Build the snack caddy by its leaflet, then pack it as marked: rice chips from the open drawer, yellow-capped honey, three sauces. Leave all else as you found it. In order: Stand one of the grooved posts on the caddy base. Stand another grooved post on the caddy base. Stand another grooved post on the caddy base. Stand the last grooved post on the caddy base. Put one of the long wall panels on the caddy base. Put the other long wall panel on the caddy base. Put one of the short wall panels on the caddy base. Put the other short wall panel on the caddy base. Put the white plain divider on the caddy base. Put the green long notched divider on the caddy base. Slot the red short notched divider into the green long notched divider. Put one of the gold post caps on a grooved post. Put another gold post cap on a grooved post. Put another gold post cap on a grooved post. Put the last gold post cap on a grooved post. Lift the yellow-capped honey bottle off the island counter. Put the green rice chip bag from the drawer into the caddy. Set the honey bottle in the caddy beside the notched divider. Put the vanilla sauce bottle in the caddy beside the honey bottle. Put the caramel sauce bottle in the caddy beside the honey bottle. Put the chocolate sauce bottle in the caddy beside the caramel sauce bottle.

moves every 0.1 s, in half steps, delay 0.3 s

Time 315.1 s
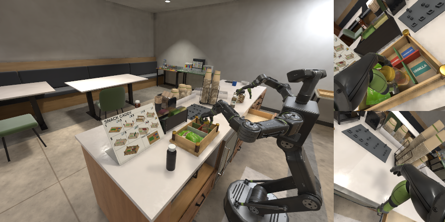C526 R696609587500600500425500566096t515485621i521608622m504609624r488610620l472607600e787586584 L582640493504600498578495437045t515485624i524425625m506425625r490457556l478458551e609597403

Rr500498501
Rt500501501i501499501m501499501r500478502l501492504
Rt500502502i502498502m502498501r501446488l503465507
Rt500503502i503497502r502435458l507437488
Rm502498501r502455448l506442459
Rl505468454
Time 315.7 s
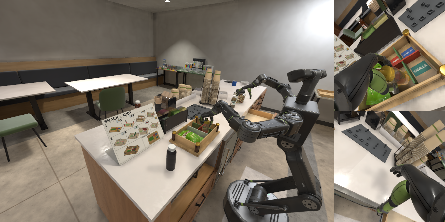C526 R696609587500600500425500566096t515485622i522608623m505608625r488571617l473585607e787586584 L582640493504600498578495437045t516485624i524425625m506425625r490457556l478458551e609597403

Rr501498485l502494470
hold
R502498501t500505501i500495501m500494500r500500496l500500497 L502502499t501476495i499511498m500510498
R508500525500506500500t500512501i500488501m500488500l500500499 Lt500492499i500504499m500503499
R515502550500510500500t500513501i500487501m500488500 L501500498t500501500i500499500m500499500
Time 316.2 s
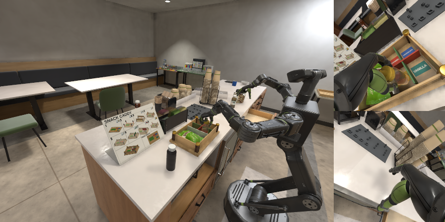C526 R696609587500600500425500566096t515488623i524605624m507606625r490540569l479539561e787586584 L582640493504600498578495437045t516485624i524425625m506425625r490457556l478458551e609597403

R521502575500514500500t500513500i500489500m500488500 L501498498t500503500i500497500m500497500
R524502593500518500500t500502500i500501500m500499500 Lt500505500i499495500m500495500
R528504598500520500500t500512501i499495500m500494500r500500499l500500499 L502496499t500513500i499485500m500485500r500501504l501502502
R528504600502520501500t500505500i500497500m500495500r500501500l500501500 L502492499t500511500i499488500m500487500r500501503l501502503
R528504600502520501500t500504500i500497500m500495500r500501500l500501500 L501478498t500506500i500492500m500492500r500502507l501502505
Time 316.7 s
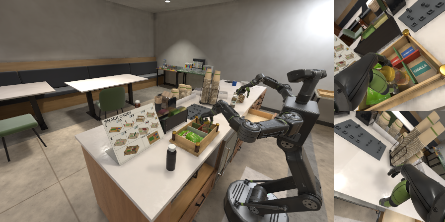C526 R701610606500600499434501575075t515503624i524592626m507592625r490540566l479539560e789588583 L582640493505600497578495437054t515489624i524420625m506421625r490457556l478458551e609597403

R528504600502520499500i500497500m500497500r500500501l500500501 L501464498t500499500i500499500r500501504
R526504599502520499500t500510500i500495500m500495500r500500499l500500499e483494507 L501454498
R526504599502520499500t501523497i499489499m500489498r500500497l500500497e478492509 L501444498r500500502l500500502
R526502601502520501500t500503500i500499500m500498500r500500499l501500500e474492510 L505428494r500500502
R526504599502520501500t500491500m500503500r500500501e466492512 L512416490r500500502l500500502
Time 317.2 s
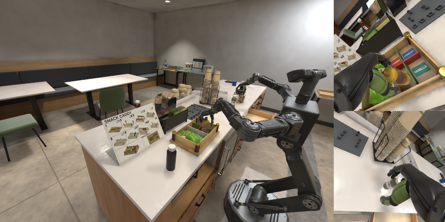C526 R708612631500600499447501585062t515509625i524586626m507586625r490540566l478539560e788589584 L582634493505600498578495437072t515497625i524410625m507410625r490459562l479461556e609595403

R525504595502520501500 L530420476501502504500r500500502l500500502
R522508587502518499500r500500501l500500501 L552440459501504504500r500500502
R516516560502514499500 L562456448501504504500
R507524531502508501500 L562468448503504503500
R502524512 L550478458503504503500
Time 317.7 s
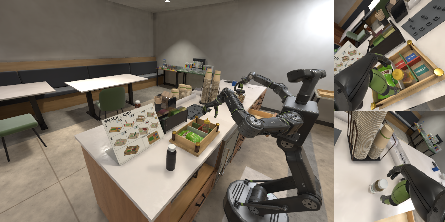C526 R715615660500600499465501594061t515509625i523585626m507585625r490540566l479539560e779587587 L590614487502600499577497436071t515496625i524410625m507410625r490459565l478461559e610589400

R499516502 L535486471501504502500
L522492483
L514494490
R499498496 L506496492
L503498495
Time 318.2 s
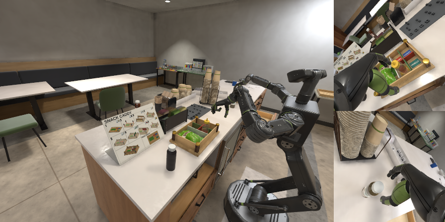C526 R716620663500600500467500594062t515509624i523585626m507585625r490540566l479539560e777589587 L601609479500600500575500434071t515496625i524410626m507410625r490459566l478461559e614589392

hold
hold
R501496498
hold
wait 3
L501498496
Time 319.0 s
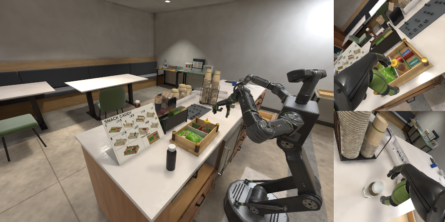C526 R715620663500600500467500594062t515509624i523585626m507585625r490540566l479539560e777589587 L601609478500600500575500434071t515496625i524410625m507410625r490459566l478461559e614589391

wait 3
R493520498
R487542500
R489552499
R498546499
R501534498
R501518498
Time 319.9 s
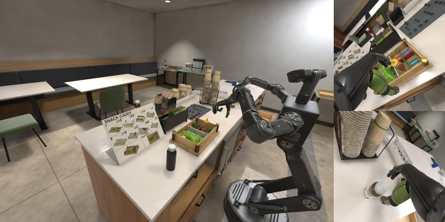C526 R713628663500600500467500594062t515509624i524585626m507585625r490540566l479539560e777591588 L601609478500600500575500434071t515496625i524410625m507410625r490459566l478461559e614589391

R501506498
hold
hold
R501498498
Rt500505500i500497500m500495500
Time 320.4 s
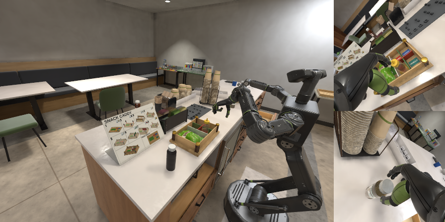C526 R713634663500600500467500594062t515509624i523585626m507585625r490540566l479539560e778593588 L601609478500600500575500434071t515496625i524410625m507410625r490459566l478461559e614589391

hold
Rt500505500i500496500m500495500
Rt500504500i500496500m500495500
Rt500504500i500496500m500495500
Rt500504500i500495500m500495500
Rt499504500i500495500m500495500
Rt499504500i500494500m500495500
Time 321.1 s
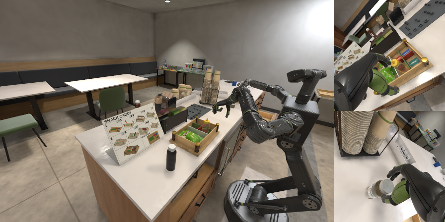C526 R713634663500600500467500594050t516514625i523580626m506578625r490540566l479539560e778593588 L601609478500600500575500434071t515496625i524410625m507410625r490459566l478461559e614589391

Rt500504500i500494500m500495500
Rt500499500i500493500m500495500
Ri500493500m500495500
Rt500508499i500496499m500498499
Rt502524495i499492497m500494497r500500497l500500498
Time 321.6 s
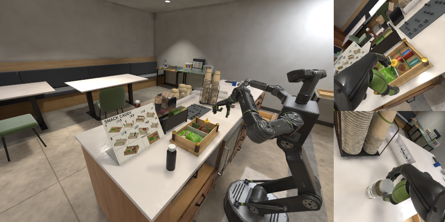C526 R713634663500600500467500594038t515518625i524572626m506571625r490540566l479539560e778593588 L601609478500600500575500434071t515496625i524410626m507410625r490459566l478461559e614589391

Rt503537489i498487495m499489495
Rt504537488i498483495m499485494r500500497l501500497
Ri498480495m499483494r500500497l501501497
Ri498480494r500500497
Rr500500497l500500498
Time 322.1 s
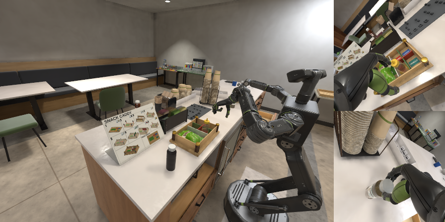C526 R713634663500600500467500594034t515521624i524571625m506570625r490540564l479539558e778593588 L601609478500600500575500434071t515496625i524410625m507410625r490459566l478461559e614589391

Ri497481494r500500497l500500498
hold
Rt504536487m500485494r500501497l500501498
hold
Rl500501498
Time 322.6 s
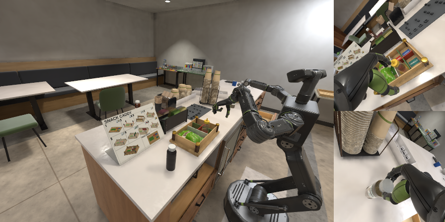C526 R714634663500600500467500594034t515521624i524570625m506568625r490540559l479540554e778593588 L601609478500600500575500434071t515496625i524410626m507410625r490459566l478461559e614589391

hold
Rr499501499
R501492496
R501484496
R499464490r500501499l500501499
R495442476502496499500e505478496
R491428448502490499500
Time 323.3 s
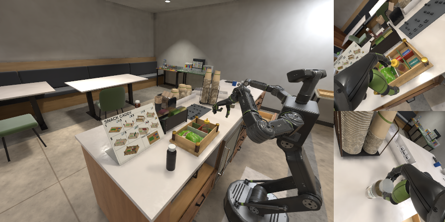C526 R714634663500600500467500594034t515521624i524570625m506569625r490542557l478541552e778593588 L601609479500600500575500434071t515496625i524410625m507410625r490459566l478461559e614589391

R485426423500486500500
R481432410500484500500
R480436408500484500500
R480436408498482499500
R480438408498482499500 L499500498
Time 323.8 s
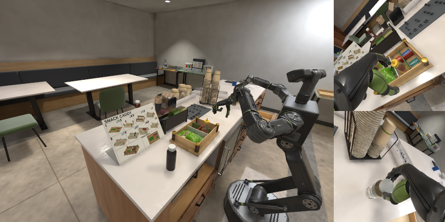C526 R710617649500600501458499591034t515521624i524570625m506569625r490543556l478542551e783589585 L601609478500600500575500434071t515496625i524410625m507410625r490459566l478461559e614589391

R480438406498482501500
R480436406498482501500
R480436406500482500500e493474498
R480436406500482500500
R482438405498482499500
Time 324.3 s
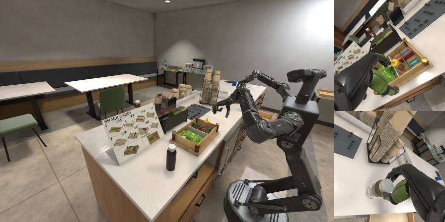C526 R706603627500600501445499584034t515521624i524570625m506569625r490543556l478542551e786586584 L601609479500600500575500434071t515496625i524410625m507410625r490459566l478461559e614589391

R480438408498482499500
R481438410498482501500
R483442415498484501500
R487452429499488498500
R490464447500490500500
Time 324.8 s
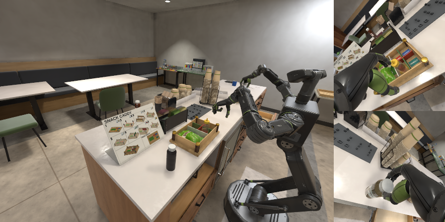C526 R700585600500600501431499573034t515521624i524570625m506569625r490543556l478542551e781578584 L601609478500600500575500434071t515496625i524410625m507410625r490459566l478461559e614589391

R494476466
R497484482498496501500
R500490492
hold
hold
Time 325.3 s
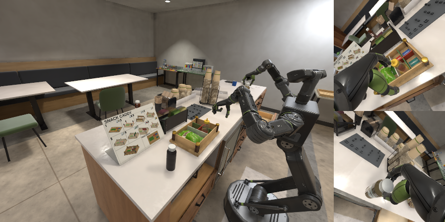C526 R697577587500600501426499567034t515521624i524570625m506569625r490543556l478542551e776573584 L601609478500600500575500434071t515496625i524410625m507410625r490459566l478461559e614589391

hold
B500504500
B501510500
B502518501
B503525501
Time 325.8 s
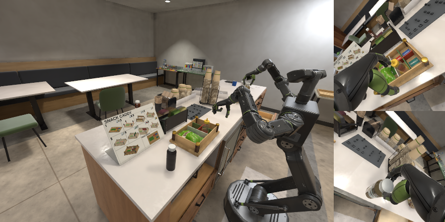C526 R697577587500600500425500566034t515521624i524570625m506569625r490543556l478542551e776573584 L601609478500600500575500434071t515496625i524410626m507410625r490459566l478461559e614589391

B504532501
B505538501
B505544502
B506549502
B507553502
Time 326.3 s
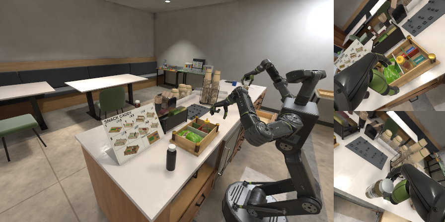C526 R687577578500600500425500566034t515521624i524570625m506569625r490543556l478542551e764572574 L591609469500600500575500434071t515496625i524410625m507410625r490459566l478461559e603589380

B507557502
B507560502
B507562502
B507563502
B508564502
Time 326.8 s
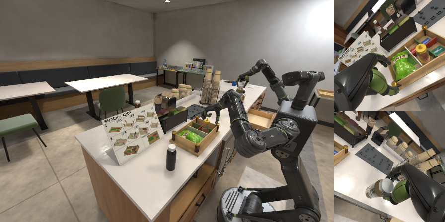C526 R662577557500600500425500566034t515521624i524570625m506569625r490543556l478542551e741573554 L567609447500600500576500435071t515496625i524410625m507410625r490459566l478461559e581589360

B508563502
B507562502
B507560502
B507557502
B506553502
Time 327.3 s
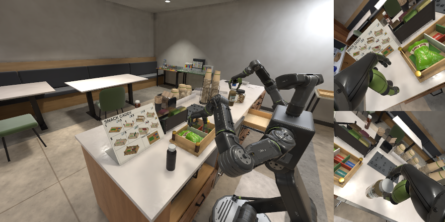C526 R637577535500600500424500565034t515521624i524570625m506569625r490543556l478542551e714573531 L543609425500600500576500435071t515496625i524410625m507410625r490459566l478461559e556589336

B505548502
B505543502
B505538501
B504532501
B503525501
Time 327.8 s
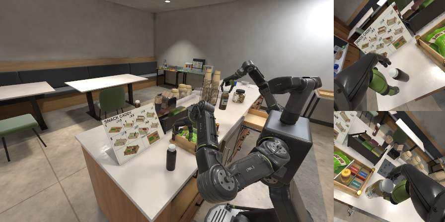C526 R613577512500600500424500565034t515521624i524570625m506569625r490543556l478542551e693573512 L520609401500600500577500436071t515496625i524410625m507410625r490459566l478461559e536589315

B502517501
B501510500
hold
hold
hold
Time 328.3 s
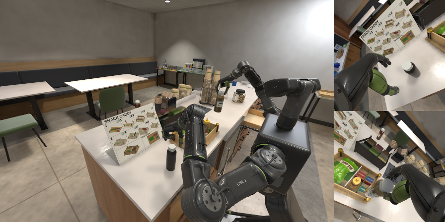C526 R603577504500600500423500564034t515521624i524570625m506569625r490543556l478542551e684573504 L511609393500600500577500436071t515496625i524410625m507410625r490459566l478461559e527589307

hold
hold
hold
hold
R503496497
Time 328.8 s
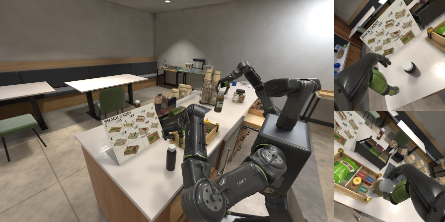C526 R604577505500600500423500564034t515521624i524570625m506569625r490543556l478542551e683573504 L511609393500600500577500436071t515496625i524410625m507410625r490459566l478461559e527589307

hold
hold
R495518504
R485544511
R477568515498498501500
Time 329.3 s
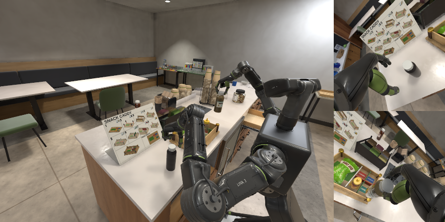C526 R604577504500600500423500564034t515521624i524570625m506569625r490543556l478542551e683573504 L511609393500600500577500436071t515496625i524410625m507410625r490459566l478461559e527589307

R474578518t505535487i497480494r500501500
R475582520
R478578517
R486562508
R496542501
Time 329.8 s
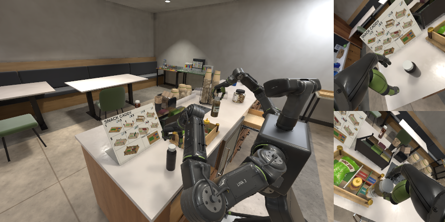C526 R598593508500600499423501564034t515521624i524570625m506569625r490543556l478542551e685581506 L511609393500600500577500436071t515496625i524410626m507410625r490459566l478461559e527589307

R501526498
R502514499e506500498
hold
R501496498
R501496498
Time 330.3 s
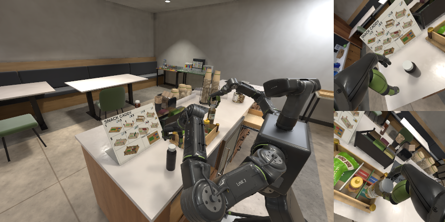C526 R596608510500600499423501564034t516521624i523571626m506569625r490543556l478542551e687585506 L511609393500600500577500436071t515496625i524410625m507410625r490459566l478461559e527589307

hold
Rt502535488
hold
R501500498
R501520498499500502500
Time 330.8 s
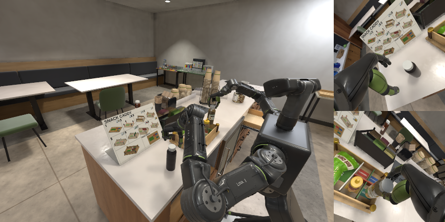C526 R596608511500600499423500564034t516521624i523571626m506569625r490543556l478542551e687585506 L511609393500600500577500436071t515496625i524410625m507410625r490459566l478461559e527589307

R503544497
R504560499
R504566499
R501554498
R501540498
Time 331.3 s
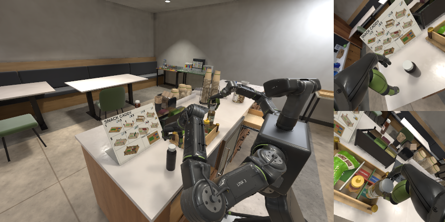C526 R596615510499600498423500564034t515521624i523571626m506569625r490543556l478542551e690588506 L511609393500600500577500436071t515496625i524410626m507410625r490459566l478461559e527589307

R501524498
R501514498
hold
hold
R502498499t502527492i498485496m500489496 L500474500
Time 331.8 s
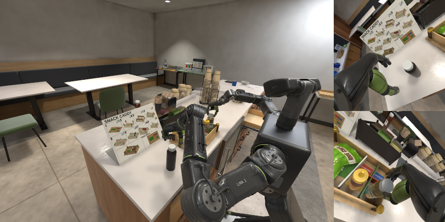C526 R596628510499600498423500564034t515521624i523571626m506569625r490543556l478542551e691592505 L511609393500600500577500436071t515496625i524410625m507410625r490459566l478461559e527589307

Rt500509498i499495499m500496499 L499452502
R502496499t500499500i500501500m500501500 L499446502
Rt500497500i500503500m500503500 L499454502
R501494498t500496500i500505500m500505500 L500466500
R501490498t500488500i500514500m500515500r500498503l500498503 L500480500
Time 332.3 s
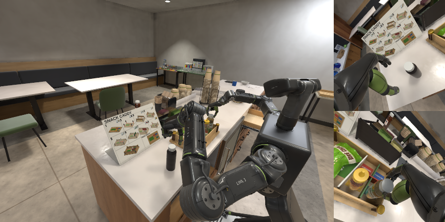C526 R596629511499600498423500564036t515519624i523571626m506569625r490543556l478542551e691592505 L511602394500600500577500436071t515496625i524410625m507410625r490459566l478461559e526587310

R503478497i500511500m500513500r500499503l501497505 L500490500
R501466498t500494500i500507500m500508500r500498507l501497505 L501496498
R501454498t500500499r500499503l501499505
R505444496t500502500i500499500 L501498498
R514434490r500500502l500500503e499478498
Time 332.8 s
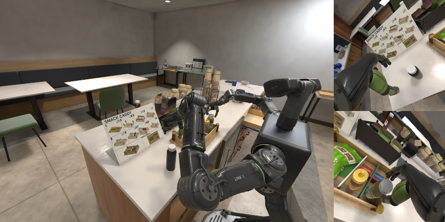C526 R596624510499600498423500564061t515508624i524584626m506584625r490542560l478539555e691591506 L510597394500600500577500436071t515496625i524410625m507410625r490459566l478461559e525585312

R524436482e503476495
R531456478502502499500e515486493
R535482477501502498500r500500502
R528496481501502498500r500500502
R517498488
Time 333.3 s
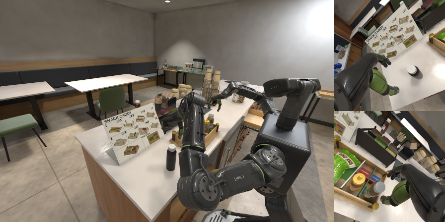C526 R600610507499600499423500564059t515510624i523583626m506584625r490541563l478539559e692586505 L510597394500600500577500436071t515496625i524410626m507410625r490459566l478461559e525585312

Rr500499501
hold
R501498498
hold
hold
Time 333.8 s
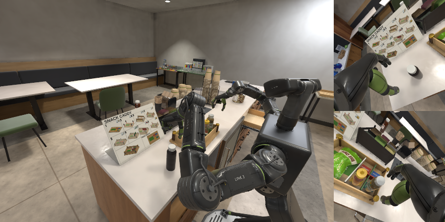C526 R604609505500600500424500565059t515510624i523583626m506584625r490540565l478539559e694587504 L510597394500600500577500436071t515496625i524410626m507410625r490459566l478461559e525585312

hold
B500502499
B499506498
B498510497
B498515496
B497519495
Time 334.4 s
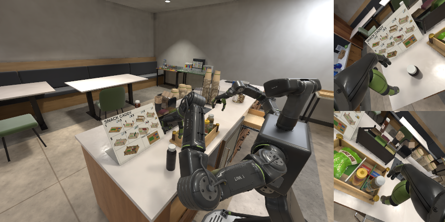C526 R604610504500600499424500565059t515510624i523583626m506584625r490540566l478539559e694587503 L510597394500600500576500436071t515496625i524410625m507410625r490459566l478461559e524585311

B496523494
B496527492
B496531491
B495534490
B494538489
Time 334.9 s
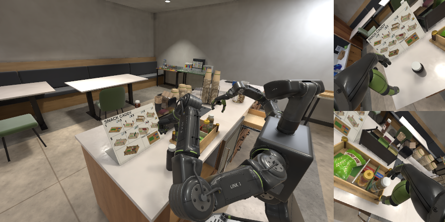C526 R601609495500600500425500567059t515510624i523583626m506584625r490540566l478539559e691587492 L505597387500600500575500434071t515496625i524410626m507410625r490459566l478461559e517585304

B494542488
B494545487
B493548486
B493551486
B493554485
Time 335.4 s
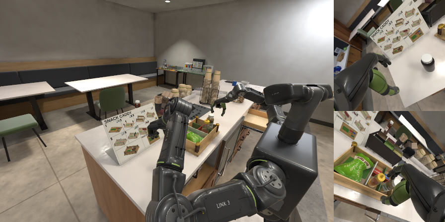C526 R594609476500600500429500570059t515510624i523583626m506584625r490540566l478539559e684587471 L492597373500600500572500430071t515496625i524410626m507410625r490459566l478461559e502585291

B492557484
B491559483
B491561483
B492563482
B491564481
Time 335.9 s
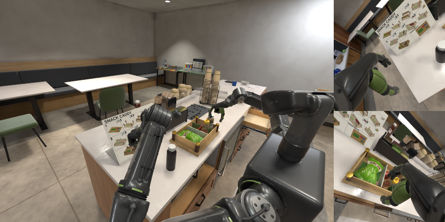C526 R584609456500600500433500574059t515510624i523583626m506584625r490540566l478539559e673587443 L476597358500600500568500427071t515496625i524410626m507410625r490459566l478461559e480585274

B491565481
B491566481
B491568481
B491568481
B491568481
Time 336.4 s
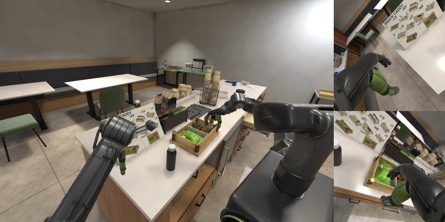C526 R569609429500600500438500579059t515510624i523583626m506584625r490540566l478539559e657587410 L455597339500600500563500422071t515496625i524410626m507410625r490459566l478461559e453585256

B490568480
B490568480
B491568481
B491567481
B491565481
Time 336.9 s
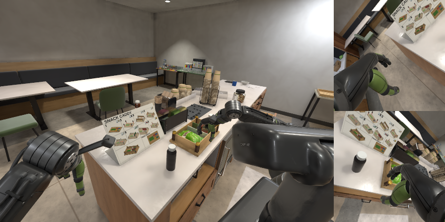C526 R550609400500600500445500583059t515510624i523583626m506584625r490540566l478539559e639587377 L430597319500600500556500417071t515496625i524410626m507410625r490459566l478461559e424585238

B491564482
B491563482
B492561482
B492558483
B492556484
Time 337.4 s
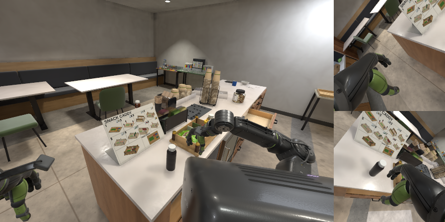C526 R532609376500600500451500587059t515510624i523583626m506584625r490540566l478539559e618587347 L406597304500600500550500413071t515496625i524410625m507410625r490459566l478461559e394585223

B492554485
B493551486
B493548486
B494545487
B494542488
